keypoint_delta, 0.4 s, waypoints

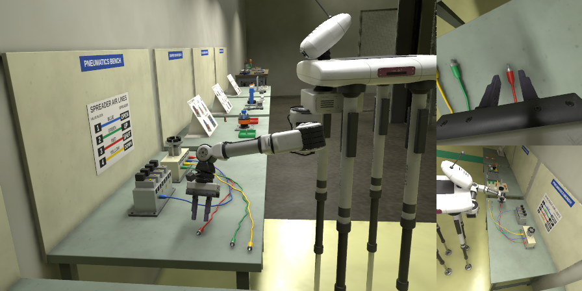R -91 562 1134, -15 90 -41, -94 -1 33, 34. Base. Camera 1420, -1 26 97, 100 5 0

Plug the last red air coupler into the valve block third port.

R498542498502500500502500500
